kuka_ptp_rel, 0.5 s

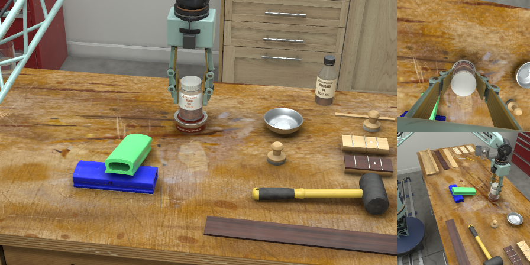R joints 25 49 74 0 56 -26, 877 -403 104, 0 0 -100, 0 -100 0, 67. Torso joints 151. Camera -666 -592 1019, 83 9 -56, 12 -99 1

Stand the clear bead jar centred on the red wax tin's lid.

PTP_REL {A1 0.00, A2 0.07, A3 -0.09, A4 0.00, A5 0.05, A6 0.00}
GRIP(92.0)
